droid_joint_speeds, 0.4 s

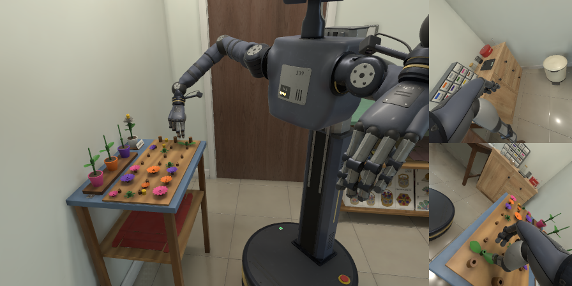R joints 57 105 -94 100 144 -45 -95, 314 -497 74, 2 3 -100, 58 81 4, 23, tips 15 28 124, 24 66 125, 6 66 125, -10 40 66, -21 39 59. L joints 18 74 23 117 78 -100 21, 423 441 360, 0 0 -100, -100 0 0, 96, tips 15 12 123, 21 -106 124, 4 -106 125, -13 -107 122, -28 -104 102. Torso joints 673. Base. Camera 803 624 588, -46 -78 -43, -85 53 -5

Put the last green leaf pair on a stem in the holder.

[-0.02, -0.17, -0.21, -0.18, 0.12, -0.10, -0.48, 0.79, 0.000, 0.006, 0.001, -0.001, -0.005, 0.001, 0.000, -0.005, 0.001, 0.000, 0.000, 0.000, 0.000, 0.000, 0.000, -0.01, -0.01, 0.02, 0.00, 0.00, -0.01, -0.01, 0.00, 0.000, 0.000, 0.000, 0.000, 0.000, 0.000, 0.000, 0.000, 0.000, 0.000, 0.000, 0.000, 0.000, 0.000, 0.000, 0.000, 0.000, 0.000, 0.000]
